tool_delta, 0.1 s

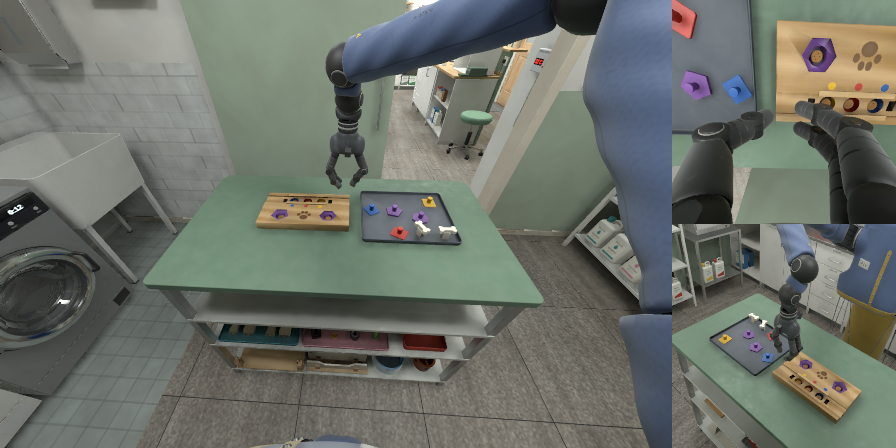R 34 433 708, -1 100 1, -100 -1 8, 26, tips 0 -25 176, 15 23 178, -15 24 178. Base. Camera 557, 0 67 74, 100 0 0

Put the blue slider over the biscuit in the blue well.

R504448505500500500496t500502500i500498499m500499500 B500500500
